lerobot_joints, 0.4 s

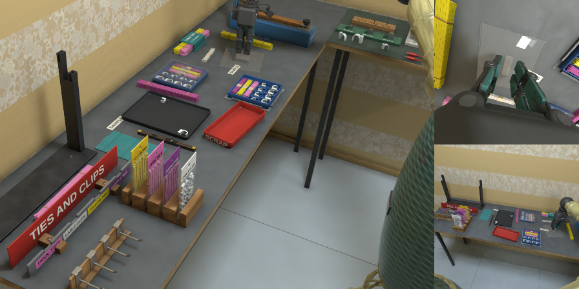R joints 137 65 37 87 -71 -83 7, 730 -613 56, 0 0 -100, -10 100 0, 27. Torso joints 432. Base. Camera 343 949 841, 22 -77 -60, -94 -33 8
{"j1.pos": 136.9, "j2.pos": 64.7, "j3.pos": 37.4, "j4.pos": 87.2, "j5.pos": -71.1, "j6.pos": -82.9, "j7.pos": 6.9, "grip.pos": 24, "t1.pos": 432.0, "forward.pos": 0.0, "left.pos": 0.0, "turn_left.pos": 0.0}

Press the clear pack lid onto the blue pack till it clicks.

{"j1.pos": 136.6, "j2.pos": 64.7, "j3.pos": 37.3, "j4.pos": 87.3, "j5.pos": -71.2, "j6.pos": -82.6, "j7.pos": 4.9, "grip.pos": 24, "t1.pos": 432.0, "forward.pos": 0.1, "left.pos": 0.0, "turn_left.pos": 0.0}
